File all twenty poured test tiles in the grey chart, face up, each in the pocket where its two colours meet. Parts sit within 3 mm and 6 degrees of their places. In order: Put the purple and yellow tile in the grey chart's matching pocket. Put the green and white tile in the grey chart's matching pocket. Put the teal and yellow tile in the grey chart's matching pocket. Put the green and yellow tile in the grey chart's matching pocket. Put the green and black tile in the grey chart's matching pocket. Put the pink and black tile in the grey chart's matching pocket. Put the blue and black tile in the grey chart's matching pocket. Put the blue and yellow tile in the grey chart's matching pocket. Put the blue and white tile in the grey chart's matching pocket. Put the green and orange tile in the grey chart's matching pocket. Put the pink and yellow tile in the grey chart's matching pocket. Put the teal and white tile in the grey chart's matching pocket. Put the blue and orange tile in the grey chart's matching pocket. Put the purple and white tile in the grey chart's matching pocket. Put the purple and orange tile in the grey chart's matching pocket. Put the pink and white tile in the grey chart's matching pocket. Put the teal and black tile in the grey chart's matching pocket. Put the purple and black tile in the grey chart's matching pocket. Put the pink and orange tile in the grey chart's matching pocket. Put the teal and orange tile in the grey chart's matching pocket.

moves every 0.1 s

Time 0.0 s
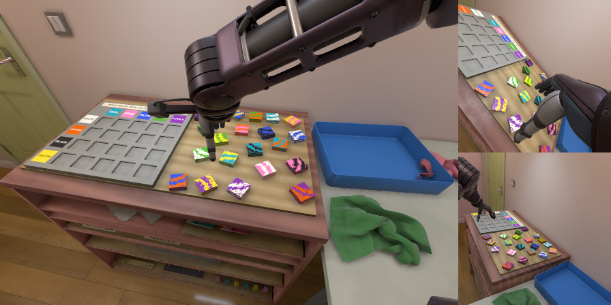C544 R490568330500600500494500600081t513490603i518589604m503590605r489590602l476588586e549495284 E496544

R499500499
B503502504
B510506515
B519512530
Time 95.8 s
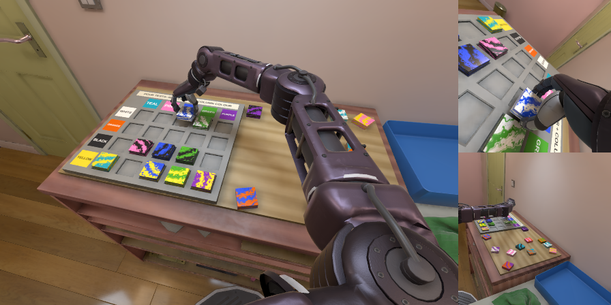C550 R463606384500600499403500526047t513510604i520569605m505569605r492535547l482534543e529558331 E469550

R483507501501497500500
R490506500
hold
hold
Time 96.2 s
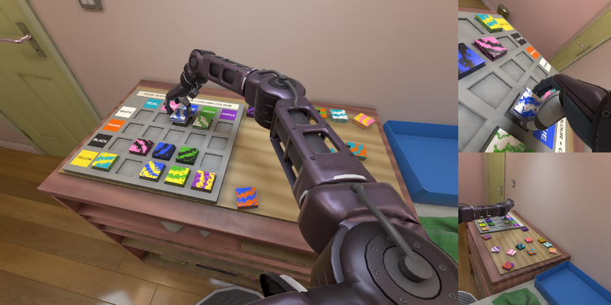C550 R458609385500600500403500523047t513510604i520569605m505569605r492535547l482534543e522560331 E469550

R500499499
hold
hold
R501504499
R502509500500499500500
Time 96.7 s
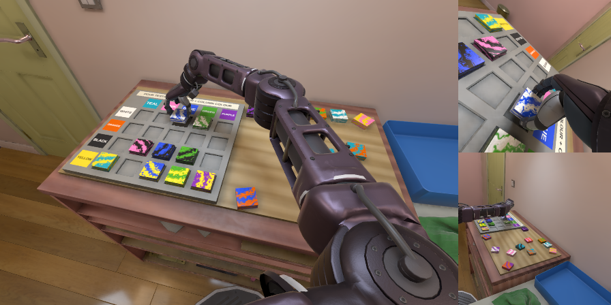C550 R458609385500600500403500523047t513510604i520569605m505569605r492535547l482534543e522560331 E469550

R501511500
R500509499
R500506499
R500504498
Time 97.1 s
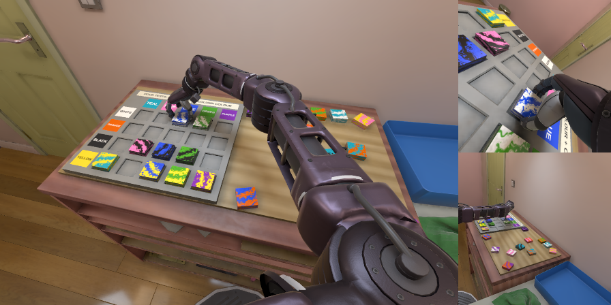C550 R458613386500600500403500523047t513510604i520569605m505569605r492535547l482534543e521562330 E469549

hold
hold
hold
R500502499t500515498i500493499m499493499r500501500l500501500
R500503499t500505500i500498500m500498500l500501500
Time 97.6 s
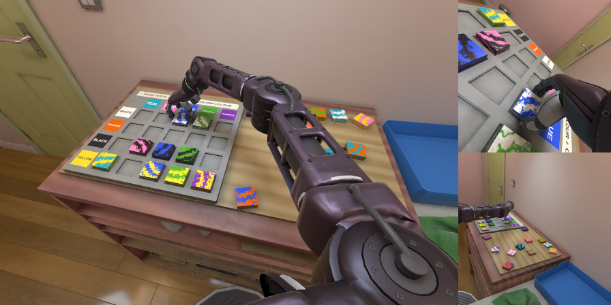C550 R458613386500600500403500523047t513509604i520569605m505568605r492535547l482534543e521563331 E469550

Rt500499500i500501500m500501500r500499500l500499500
Rt500497500i500503500m500503500r500499500l500499500
R500500499t500496500i500506500m500505500
R500497499t500494500i500508500m500508500r500500503l500500502
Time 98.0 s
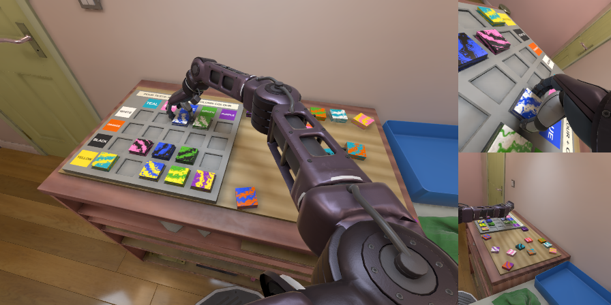C550 R458614386500600500403500523052t513506604i520571605m505571605r492534548l481534543e521563331 E469550

R500490499t500495500i499508500m500508500l501499503
R502481499500501500500t500498500i500503500m500504500r500500506l501499505
R515477500500506500500m500500501
R531478502501511500500t500501500i500498500m500498500l500500503e543483502
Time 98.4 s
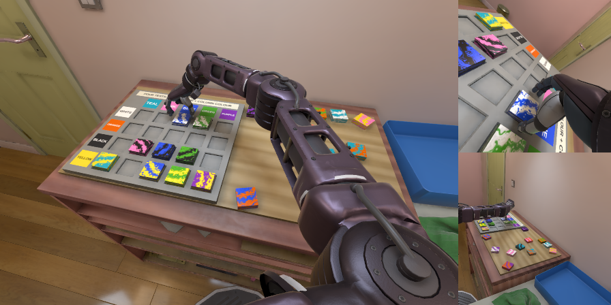C550 R460608386500600500403500525063t513502604i520577605m505577605r492534553l482533548e525560331 E469550

R547483503500517500500r500500502
R555487503500519500500l500500501
R557492503500521500500
R557494504500521500500
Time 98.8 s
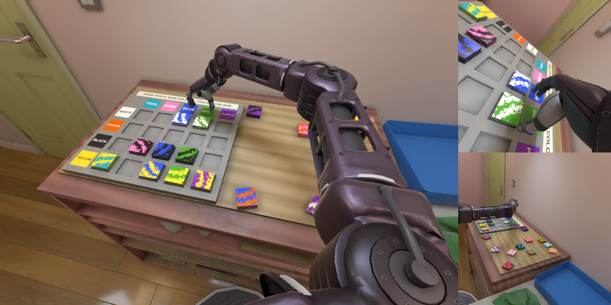C550 R479603387500600500412500547061t513502604i520576605m505576605r492534555l482533549e546555330 E469550

R557495504500521500500
R558496504499521500500e543493486
R558497504500521500500e540494484
R557497504500521500500e536496483
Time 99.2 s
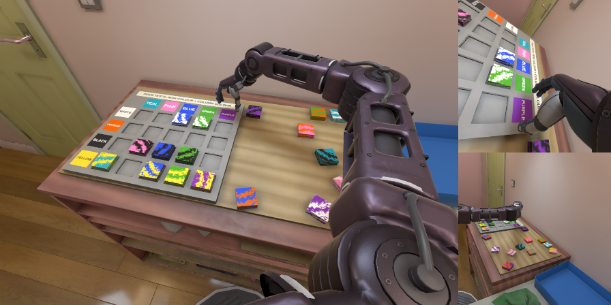C550 R502602389500600500429500570061t513502604i520576605m505576605r492534555l482533549e563552324 E469550

R558499504500521499500e533498482
R558499504500521500500
R557500505500521500500
R557501504500521500500
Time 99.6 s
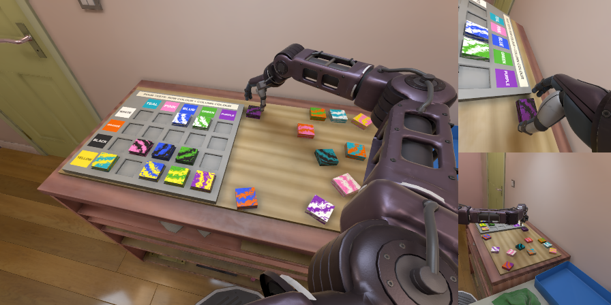C550 R524602391499600500451499587061t513502604i520576605m505576605r492534555l482533549e575552317 E469549

R557501505500521499500
R558501504500521499500
R557502505500520500500
R558503504500521500500
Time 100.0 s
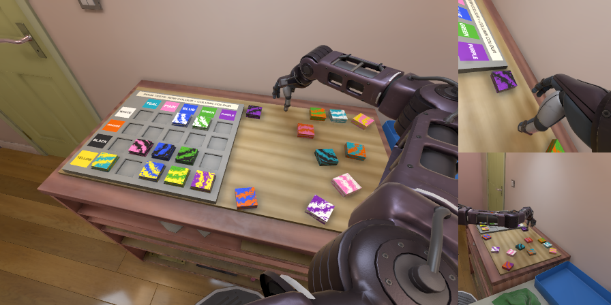C550 R546603393500600500477500597061t513502604i520576605m505576605r492534555l482533549e582553311 E469550

R557505505500521500500
R556506504500521499500
R551507504500519499500
R545507503500516499500
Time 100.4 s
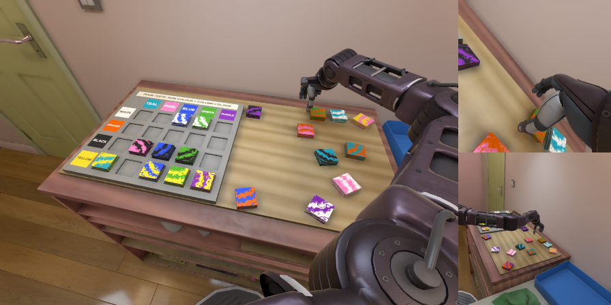C550 R568605395500600500504500600061t513502604i520576605m505576605r492534555l482533549e586554307 E469550

R534508503500512500500
R526508502500510500500
R516508501500506499500
R508507500500503499500
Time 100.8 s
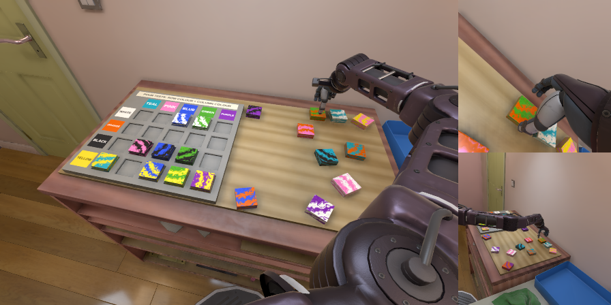C550 R579609396500600500518500598061t513502604i520576605m505576605r492534555l482533549e586554307 E469550

R502504500
R500502499501501500500
hold
hold
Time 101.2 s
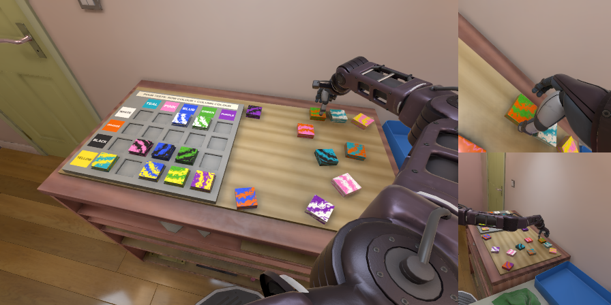C550 R580610396500600500519500598061t513502604i520576605m505576605r492534555l482533549e586555307 E469550

hold
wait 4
R499506498
R499513498
R499516499
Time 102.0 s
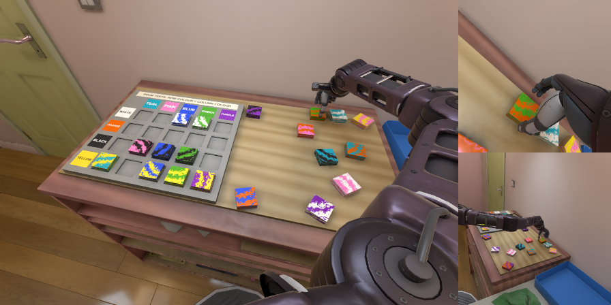C550 R580612396500600500519500598061t513502604i520576605m505576605r492534555l482533549e586555307 E469550

R499514500
R499508499
hold
hold
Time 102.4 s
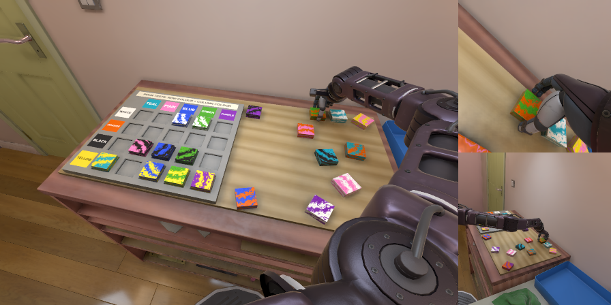C550 R580616396500600500519500598061t513502604i520576605m505576605r492534555l482533549e585556308 E469550

hold
hold
R499500499t500512500i500488500m500488500
R499501499
Rt500511500i500489500m500488500
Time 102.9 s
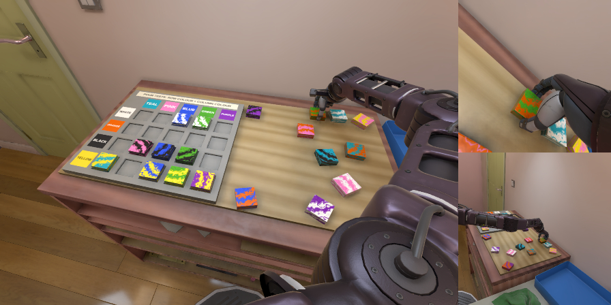C550 R580616396500600501519499598048t513508605i520569606m505569605r492534555l482533549e585556308 E469550

Rt500502500i500500499m500499500
Rt501510499i499497499m500497499r500500499l500500499
Rt501517498i499494499m500494498r500500497l501500498
R499497499t501519498i499492500m500492498
R500492499t501519497i500490499m500490498l501501498
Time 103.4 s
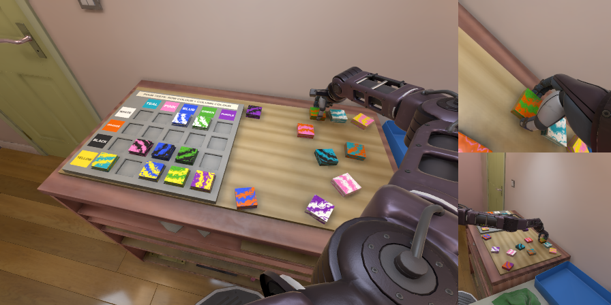C550 R580616396500600500519500598047t513509605i520569605m505569605r492534553l482533548e585556308 E469550

R499484500i500489499m500489498r500500498l500500498
R497478498500499500500r500500498l500500498
R485475495500494500500i499490499r500500498l500500498
R472476490500489500500
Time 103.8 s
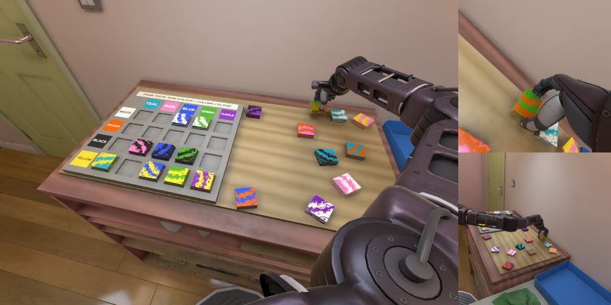C550 R577608395500600500515500599047t513509604i520568605m506568605r492534550l482533545e587555306 E469550

R458480487500484500500t501520497m499490498r500500498l500501498
R451486484500481500500
R448490483499479500500
R447493483499479500500r500501499l500501499
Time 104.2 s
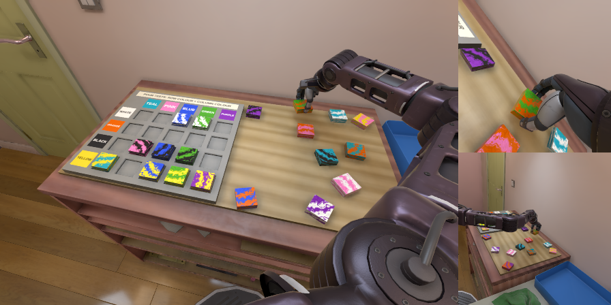C550 R559603389500600500490500600047t513509604i520568605m505568605r492534549l482534544e588553305 E469550

R447494483500479500500
R447496483500479500500
R448496483500479501500r499501499
R448498483499479501500
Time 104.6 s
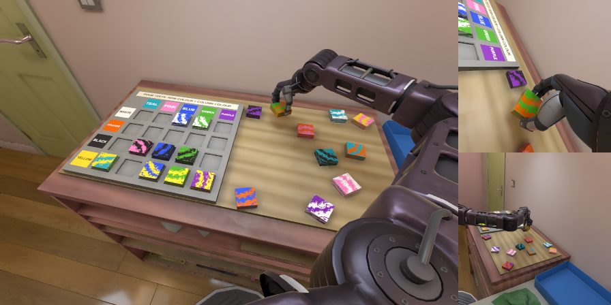C550 R539602383500600500463500593047t513509604i520568605m505568605r492535548l482535543e587554306 E469550

R448498483500479500500
R447499483500478500500
R447499483500479500500
R448500483499479500500
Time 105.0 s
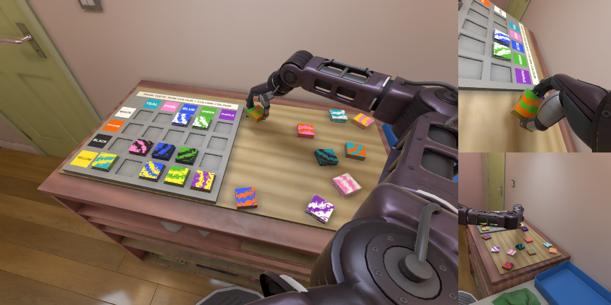C550 R519601377501600500438500579047t513509604i520568605m505568605r491535547l482535543e582554311 E469550

R448500483500479500500
R447501483500479501500
R447502483500479501500
R448503483500479500500
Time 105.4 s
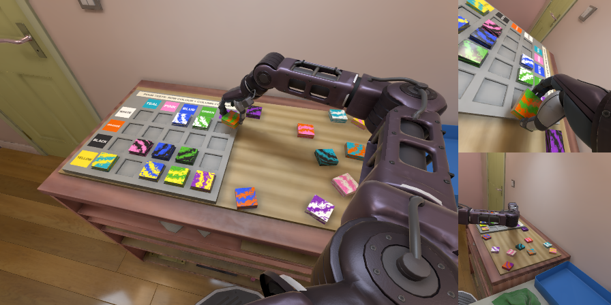C550 R499602371500600500419500558047t513509604i520568605m505568605r491535547l482535543e573556318 E469550

R448504483500479500500e470488519
R449505483500480500500e468485518
R454505485500482500500e468489516
R460508486500484500500
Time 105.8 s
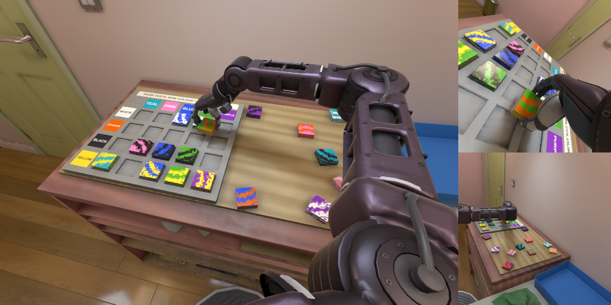C550 R481604366501600500407501535047t513509604i520568605m505568605r491535547l482535543e561552325 E469550

R468508489500487501500
R476509491500490501500
R484508494500494500500
R491506496500497500500
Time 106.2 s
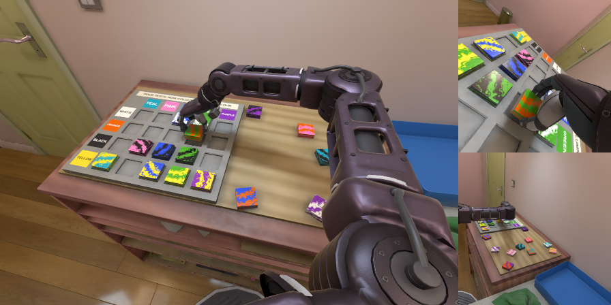C550 R472608363500600500403500524047t513509604i520568605m505568605r491535547l482535543e553555328 E469550

R496504498
hold
hold
R500499498
hold
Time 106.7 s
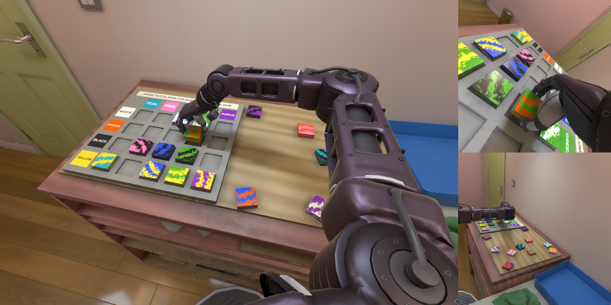C550 R471609363500600500403500523047t513509604i520568605m505568605r491535547l482535543e552555328 E469550

R500502499
R500507499501499500500
R499511499
R499511499
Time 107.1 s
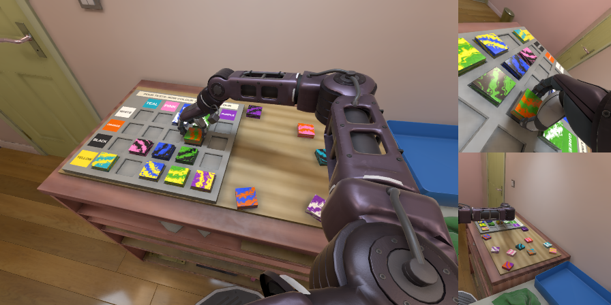C550 R471612363500600500403500523047t513509604i520568605m505568605r491535547l482535543e552556328 E469550

R499509499
R500506499
R500504499
R499504499
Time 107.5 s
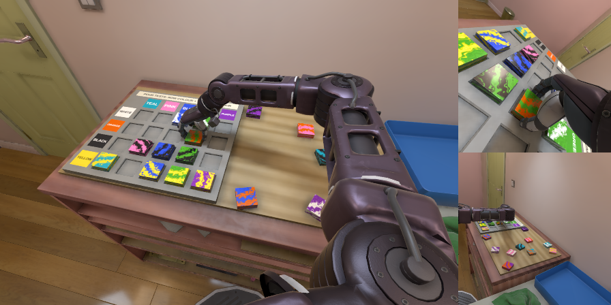C550 R471614363500600500403500523047t513509604i520568605m505568605r491535547l482535543e551558328 E469550

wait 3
Rt500518498i499492499m500491498
R500503499t500508500i500496500m500496500
Rt500499500i500501500m500501500
Rt500497500i500503500m500503500
R500501499t500496500i500505500m500505500
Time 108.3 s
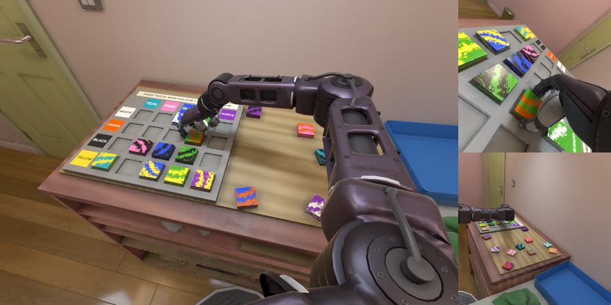C550 R471614363500600501403500523051t513507604i520570605m505570605r491535547l482535543e551558329 E469550

R500499499t500494500i500508500m500508500r500499502l500500501
R499491499t500494500i500508500m500508500r500499503l500500503
R501483499500501500500t500497500i500506500m500507500l500499503
R513478500500506500500t500501500i500501500m500502500r500499505l501498504
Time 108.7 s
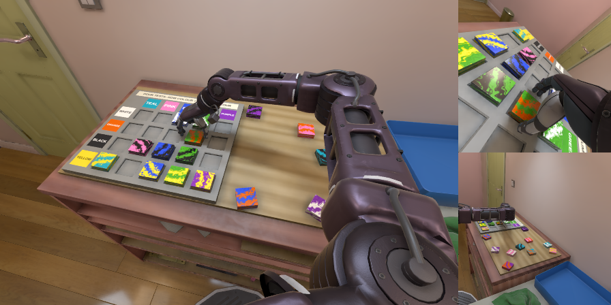C550 R472610363500600500403500523065t513501604i520578605m505578605r491534550l481534546e552557328 E469550

R527480503500512500500t500501500i500498500m500499500l500499503
R539485505500517500500t500501500r500500504
R544489506500520500500m500498500r500500502l500500501e537491485
R547492506500521500500l501500501e537493482
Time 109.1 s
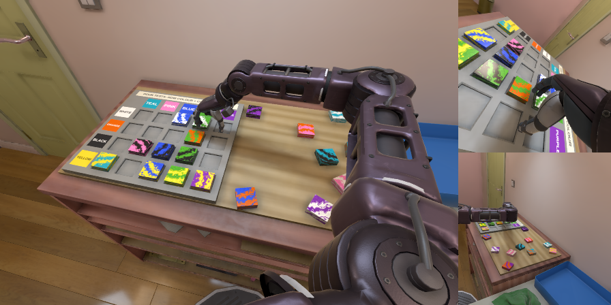C550 R486605365500600500411500545062t512502604i520576605m505576605r491534555l482533548e563553324 E469550

R547493506500521500500r500500501e534495481
R548495506499521500500e533498480
R547496507499522500500l500500501
R547497507500522499500
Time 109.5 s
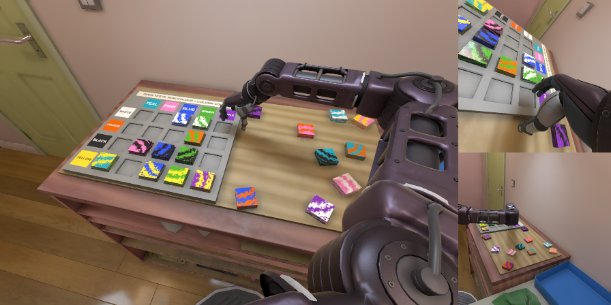C550 R505603368499600500427500568061t512502604i520576605m505576605r491534555l482533549e576552316 E469549

R546497507500521499500l500499501
R547497507500521499500
R547498507500521500500
R547499507500521500500
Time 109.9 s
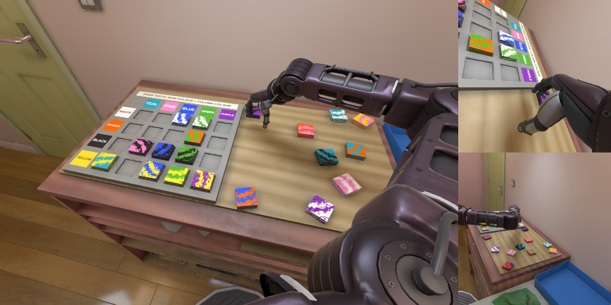C550 R523602371500600500449500586061t512502604i520576605m505576605r491534556l482533550e585552308 E469550

R546499507500521500500
R546499507500521499500
R547499507500522499500
R547499506500522499500
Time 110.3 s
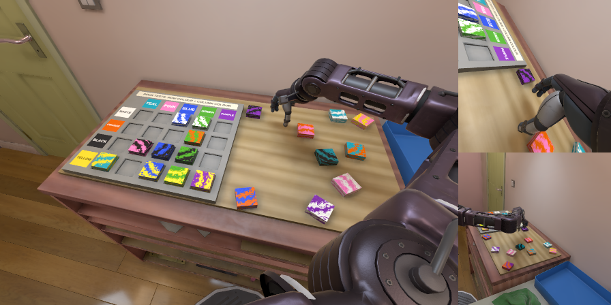C550 R541602374500600500475500597061t512502604i520576605m505576605r491534556l482533550e591553301 E469550

R546500507500522500500
R546500507501521500500
R546500507500521499500
R547500507500521499500
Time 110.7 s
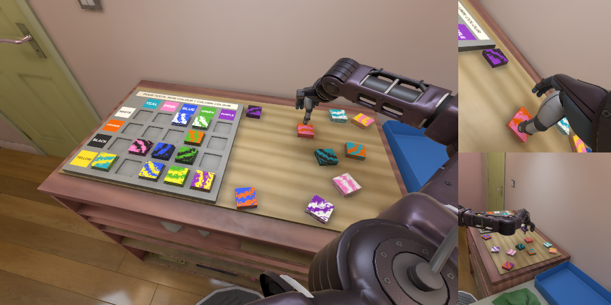C550 R560602377500600500504500600061t512502604i520576605m505576605r491534556l482533550e595553296 E469550

R546501507500521499500
R547502507500522500500
R547502507500522500500
R546502507500521500500
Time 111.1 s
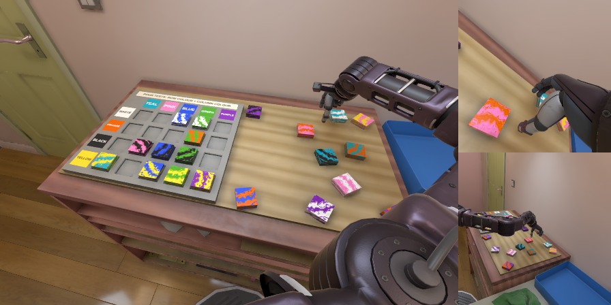C550 R578603379499600500532501595061t512502604i520576605m505576605r491534556l482533550e596553294 E469550

R546502507501521499500
R546502507501521499500
R546503507500521499500
R546504507500521499500
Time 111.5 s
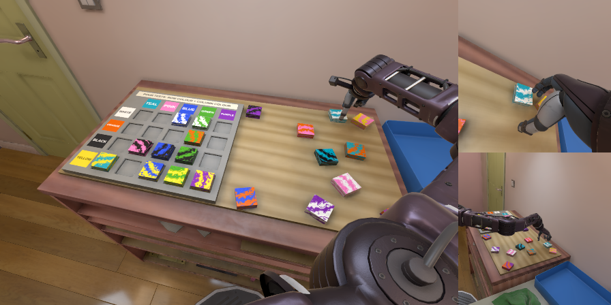C550 R596604382499600500557501582061t512502604i520576605m505576605r491534556l482533550e595553295 E469550

R546505508500521499500
R541506507500519499500
R535506505500517499500
R527507504500513499500
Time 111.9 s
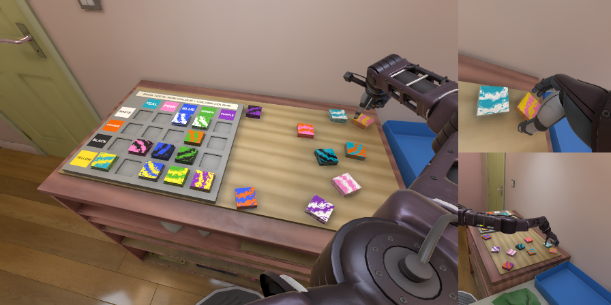C550 R612607384500600500575500566061t512502604i520576605m505576605r491534556l482533550e592553300 E469550

R521507503501511500500
R514507502501507500500
R508506501
R503503500500501499500
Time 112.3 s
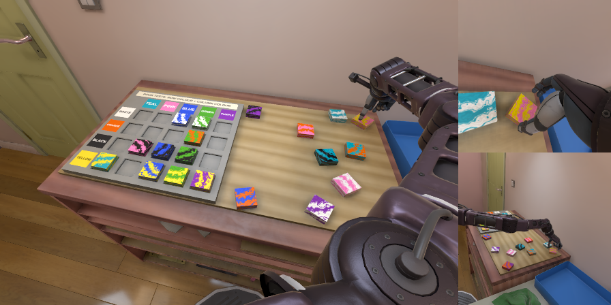C550 R617609386500600500581500559061t512502604i520576605m505576605r491534556l482533550e589555304 E469550

hold
hold
hold
R498507499
R498514499
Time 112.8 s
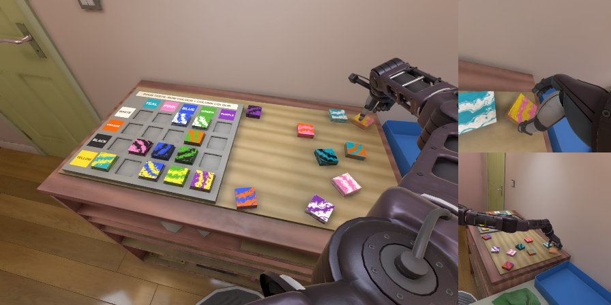C550 R617610385500600500581500559061t512502604i520576605m505576605r491534556l482533550e588555304 E469550

R499516499
R499513499
R499507499
hold
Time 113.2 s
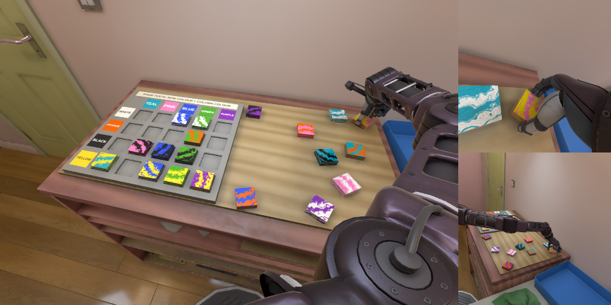C550 R617616385500600500581500559061t512502604i520576605m505576605r491534556l482533550e587556305 E469550

hold
hold
R499500499t500512500i500488500m500488500
R499501499
Rt500511500i500488500m500488500
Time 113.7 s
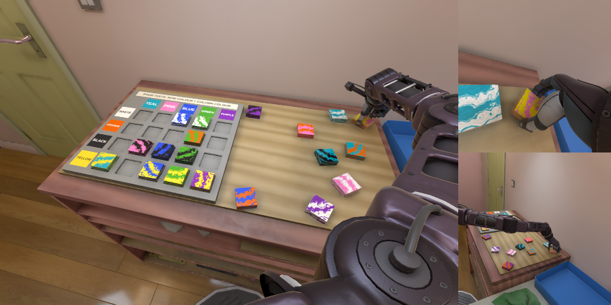C550 R618616385500600500581500559048t513507605i520568606m505568606r491534556l482533550e587556305 E469550

Rt500502500i500499500m500499500
R498500499t501510499i499497499m500497499r500500498l500500498
Rt501517498i499494499m500494498l501500498
R498497499t501519498i499492499m500492498r500500497
R499492500t501519497i499489499m500489498l501501498
R499484500r500500498
